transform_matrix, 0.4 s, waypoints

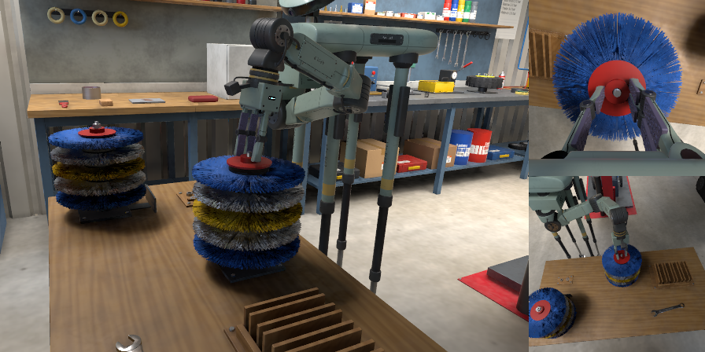R 508 508 275, 17 5 -98, 26 -97 0, 39. Base. Camera 773 1347 502, -32 -90 -31, -95 32 4
matrix: 0.951 0.258 0.169 0.508 0.254 -0.966 0.047 0.508 0.176 -0.002 -0.984 0.275; gripper: 0.039
base: 0.000 0.000 0.000

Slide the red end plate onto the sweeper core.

matrix: 0.951 0.257 0.170 0.508 0.253 -0.966 0.047 0.507 0.176 -0.002 -0.984 0.266; gripper: 0.029
